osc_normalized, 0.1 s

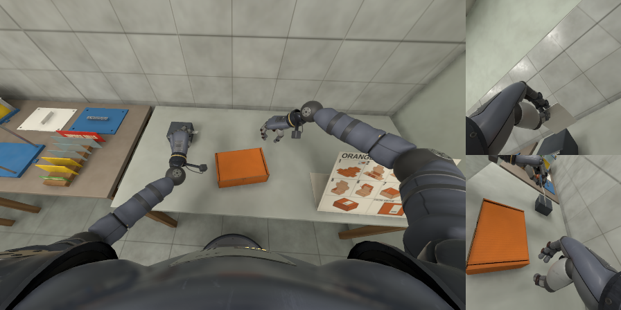R 582 -173 170, 0 0 -100, 44 90 0, 32, tips 15 23 124, 24 71 126, 6 70 126, -10 40 66, -21 39 59. L 599 198 191, 85 0 -53, -53 0 -85, 0, tips 15 -40 124, 24 -51 125, 7 -51 125, -10 -43 56, -22 -42 51. Base. Head 0 58. Camera 119 0 767, 53 0 -85, 0 -100 0

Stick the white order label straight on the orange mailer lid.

[0.000, 0.000, 0.000, 0.000, 0.000, 0.000, 0.33, 0.000, 0.000, 0.000, 0.000, 0.000, 0.000, 0.000, 0.000, 0.000, 0.000, 0.000, 0.000, 0.000, 0.000, 0.000, -0.058, -0.131, 0.001, -0.001, 0.002, 0.021, 1.00, 0.000, 0.000, 0.000, 0.000, 0.000, 0.000, 0.000, 0.000, 0.000, 0.000, 0.000, 0.000, 0.000, 0.000, 0.000, 0.000, 0.000, 0.000, 0.000, 0.000]
